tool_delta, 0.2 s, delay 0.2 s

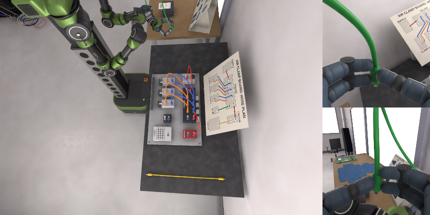R -171 745 948, 48 0 88, 87 -6 -48, 4, tips 0 -9 127, 12 12 131, -12 12 132. L -17 886 900, 93 -1 -37, -32 48 -82, 4, tips 0 9 127, 12 -12 131, -12 -13 132. Base. Camera 2014, -11 94 33, 99 11 0

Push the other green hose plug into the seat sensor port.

R500501497500500500496t500507496i500493496m500491495 L502503501500500500496t500493496i500507496m500509494 B505449500
